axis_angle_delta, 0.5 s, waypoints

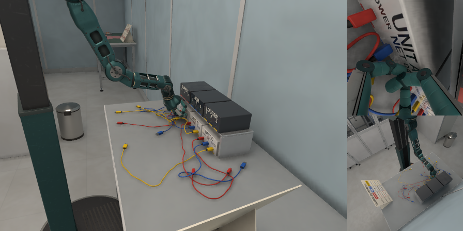R 591 -54 36, 65 -29 -70, 21 -82 54, 8, tips 0 -6 134, -22 -12 115, -6 3 134. Base. Camera -112 -1034 596, 48 77 -42, 85 -52 3

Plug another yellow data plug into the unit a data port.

position: -4.1 0.8 0.8; rotation: 0.94 0.26 -0.24 7.0; gripper: 2.3; thumb: 0.0 -1.6 0.4; index: 3.8 2.2 2.1; middle: -1.3 0.8 0.2
base: 0.0 0.0 0.0
